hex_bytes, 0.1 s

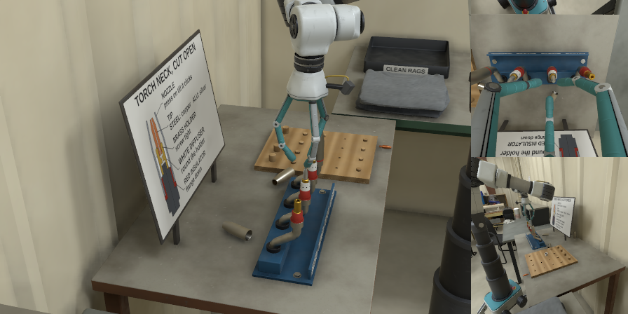R 130 649 1178, -3 100 -1, -72 -3 -70, 32, tips 0 -23 199, 20 11 199, -19 11 199. Base. Camera 869, -1 48 88, 100 2 0

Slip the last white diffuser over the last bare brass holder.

6FF7B07F0800800800CFC800800800800800800800800800800800800
